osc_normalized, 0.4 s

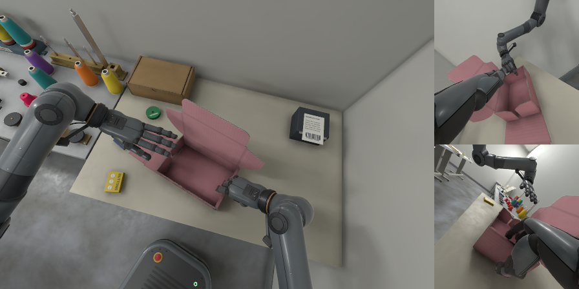R 529 -31 56, 1 31 -95, 1 95 31, 28, tips 17 15 123, 26 77 125, 6 44 75, -13 40 67. L 499 255 143, 7 -23 -97, -29 93 -24, 28, tips 58 -103 74, 33 -143 96, 6 -153 102, -22 -145 97. Base. Camera 410 -21 695, 35 16 -92, 51 -86 5

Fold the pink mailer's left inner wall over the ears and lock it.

[-0.005, -0.008, 0.007, 0.000, 0.000, 0.000, 0.42, 0.000, 0.000, 0.000, 0.000, 0.000, 0.000, 0.000, 0.001, 0.007, 0.000, 0.000, 0.000, -0.014, -0.004, 0.008, 0.000, 0.000, 0.000, 0.40, 0.000, 0.000, 0.000, 0.000, 0.000, 0.000, 0.000, 0.000, 0.000, 0.000, 0.000, 0.000, 0.000, 0.000, 0.000]
